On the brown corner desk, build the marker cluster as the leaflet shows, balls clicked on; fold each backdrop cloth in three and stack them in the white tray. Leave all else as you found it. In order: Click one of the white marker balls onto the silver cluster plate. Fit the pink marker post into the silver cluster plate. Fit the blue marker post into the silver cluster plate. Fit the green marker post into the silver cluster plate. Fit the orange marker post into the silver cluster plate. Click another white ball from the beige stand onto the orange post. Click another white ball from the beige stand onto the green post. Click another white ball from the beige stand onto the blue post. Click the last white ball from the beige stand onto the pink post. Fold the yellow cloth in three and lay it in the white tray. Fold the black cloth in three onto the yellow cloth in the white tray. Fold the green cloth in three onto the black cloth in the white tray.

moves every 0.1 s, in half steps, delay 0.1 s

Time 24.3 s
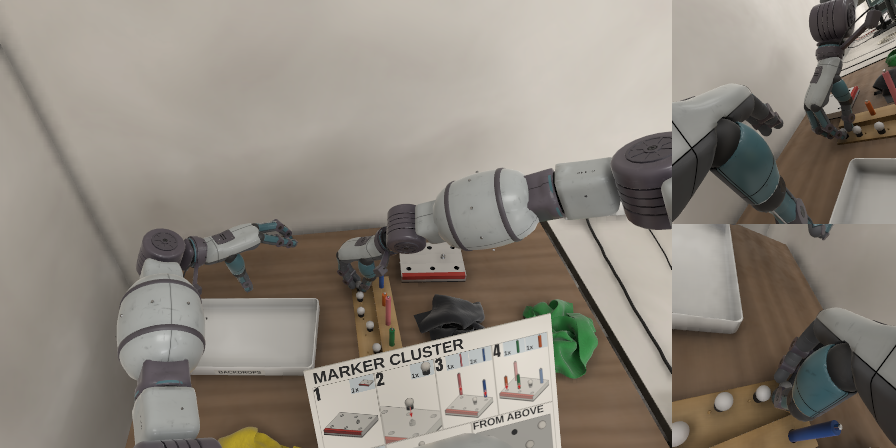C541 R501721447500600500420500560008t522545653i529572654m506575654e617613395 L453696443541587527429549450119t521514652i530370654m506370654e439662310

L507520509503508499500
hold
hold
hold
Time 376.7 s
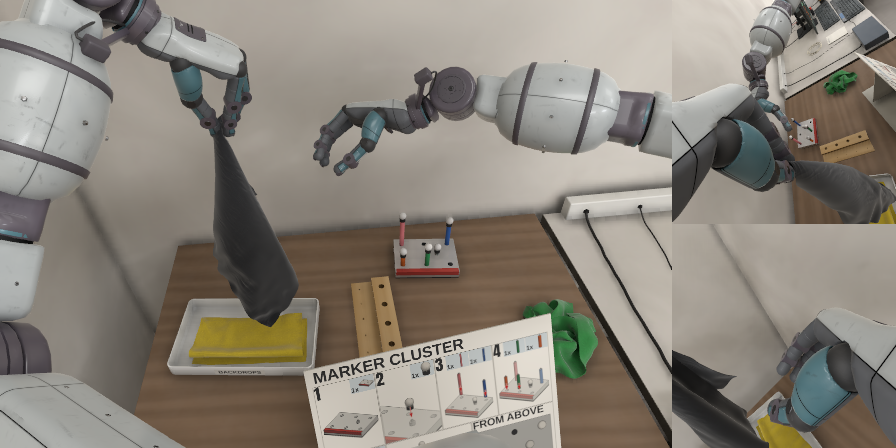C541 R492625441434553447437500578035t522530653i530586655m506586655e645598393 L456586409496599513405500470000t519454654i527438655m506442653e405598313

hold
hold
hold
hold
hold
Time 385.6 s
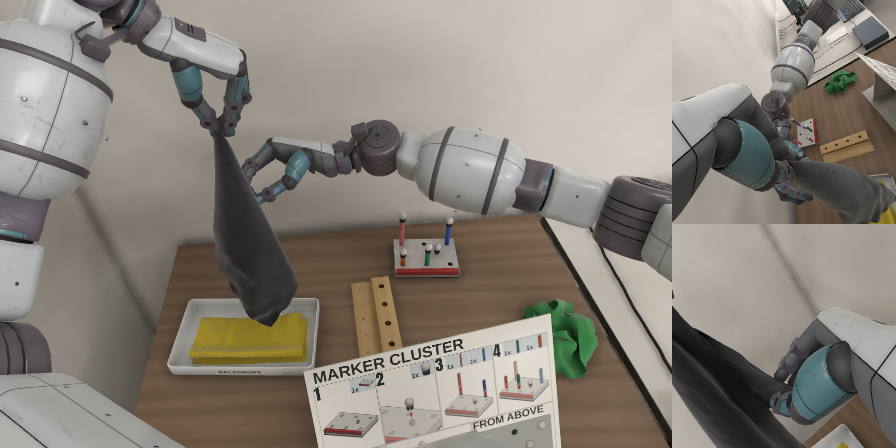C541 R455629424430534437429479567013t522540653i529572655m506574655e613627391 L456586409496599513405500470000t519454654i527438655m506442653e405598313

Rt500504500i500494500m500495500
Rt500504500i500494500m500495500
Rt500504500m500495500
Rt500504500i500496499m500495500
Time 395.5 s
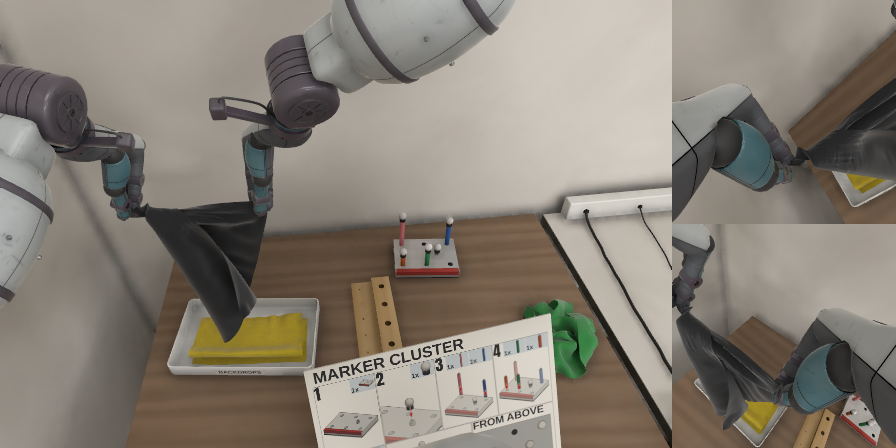C541 R463617401480596479470514594000t520547654i525564655m506558653e580504364 L411617403486599493492492401000t516453654i527439654m506441654e392601278

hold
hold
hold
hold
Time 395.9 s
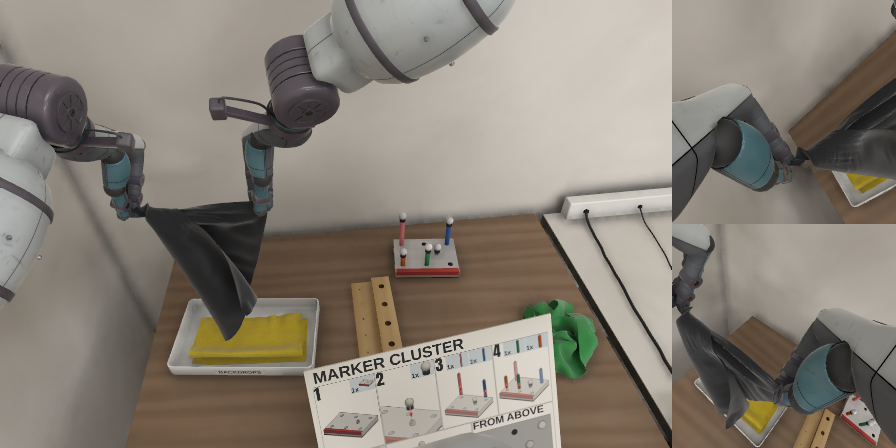C541 R463617401480596479470514594000t520547654i525564655m506558653e580504364 L411617403486599493492492401000t516453654i527439654m506441654e392601278

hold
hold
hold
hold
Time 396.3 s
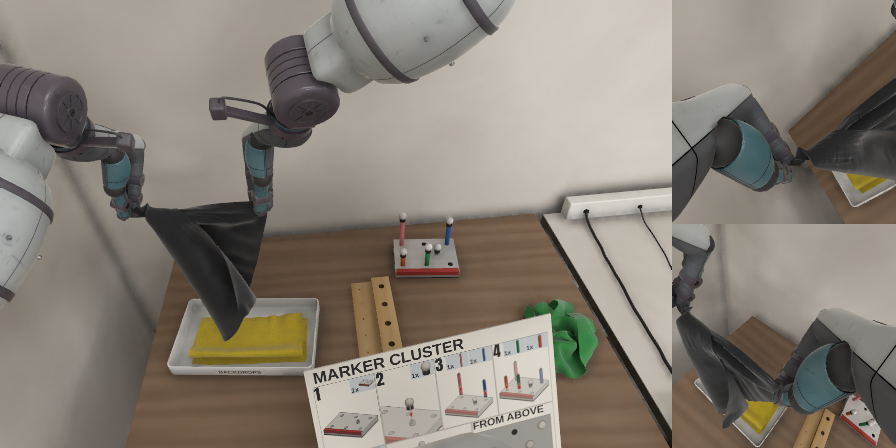C541 R463617401480596479470514594000t520547654i525564655m506558653e580504364 L411617403486599493492492401000t516453654i527439654m506441654e392601278

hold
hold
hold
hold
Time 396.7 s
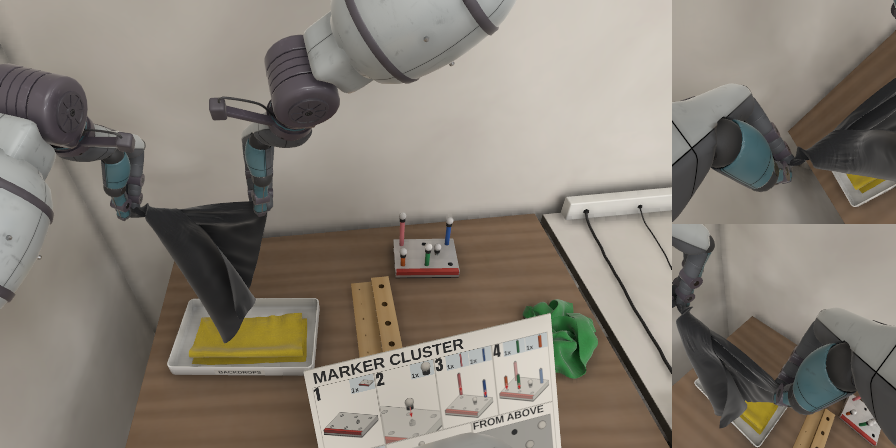C541 R463617401480596479470514594000t520547654i525564655m506558653e580504364 L411617403486599493492492401000t516453654i527439654m506441654e392601278

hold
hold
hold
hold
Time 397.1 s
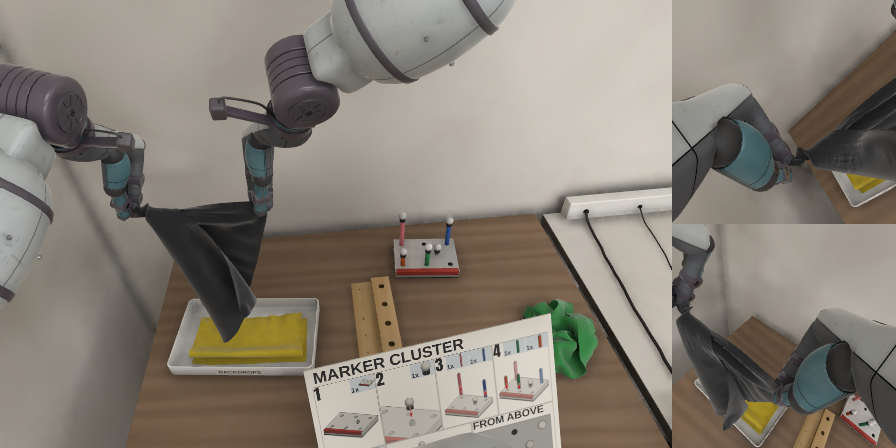C541 R463617401480596479470514594000t520547654i525564655m506558653e580504364 L411617403486599493492492401000t516453654i527439654m506441654e392601278

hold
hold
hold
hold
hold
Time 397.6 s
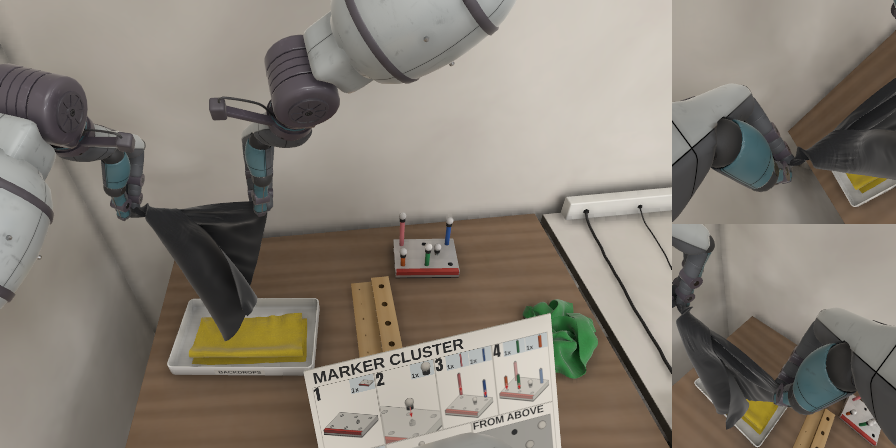C541 R463617401480596479470514594000t520547654i525564655m506558653e580504364 L411617403486599493492492401000t516453654i527439654m506441654e392601278

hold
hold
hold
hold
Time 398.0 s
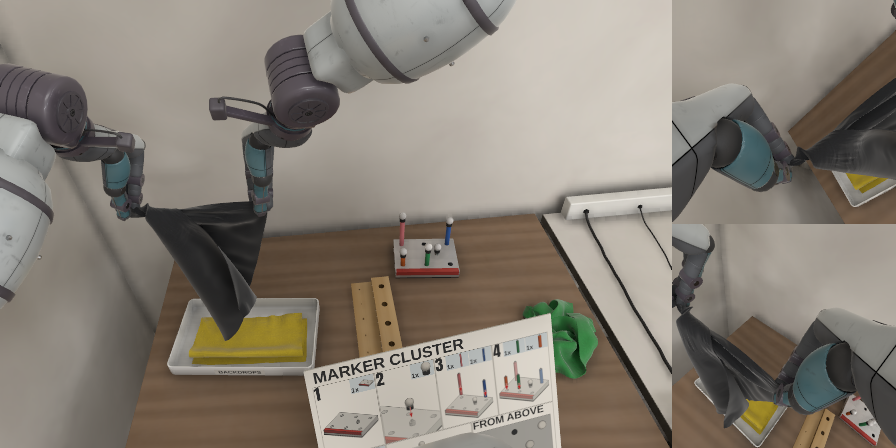C541 R463617401480596479470514594000t520547654i525564655m506558653e580504364 L411617403486599493492492401000t516453654i527439654m506441654e392601278

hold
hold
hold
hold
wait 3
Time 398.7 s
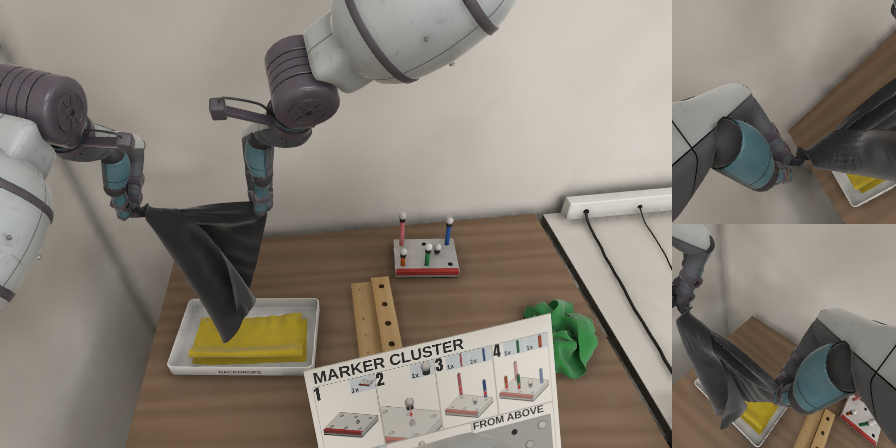C541 R463617401480596479470514594000t520547654i525564655m506558653e580504364 L411617403486599493492492401000t516453654i527439654m506441654e392601278

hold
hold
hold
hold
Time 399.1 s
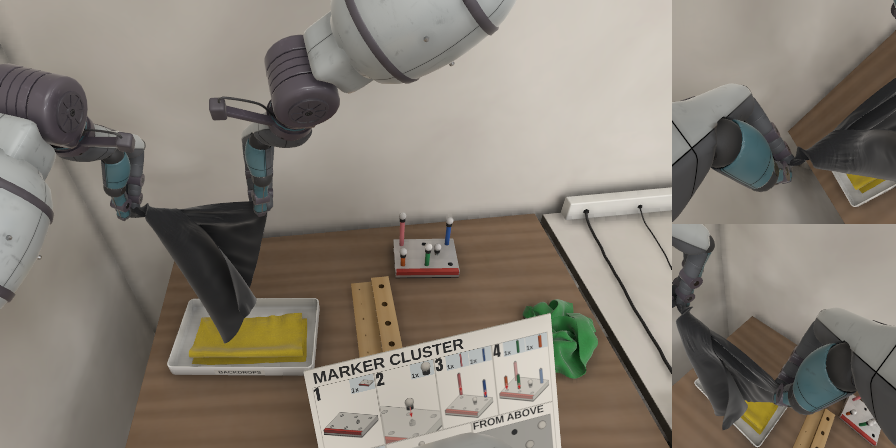C541 R463617401480596479470514594000t520547654i525564655m506558653e580504364 L411617403486599493492492401000t516453654i527439654m506441654e392601278

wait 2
R502500501 L500500500500500500500
R505494503502496497500e509504508 L505502503499500497500
R510490506504492493500e515508514 L512502507498500492500
R516486509506490490500e524512519 L518502513498502487500
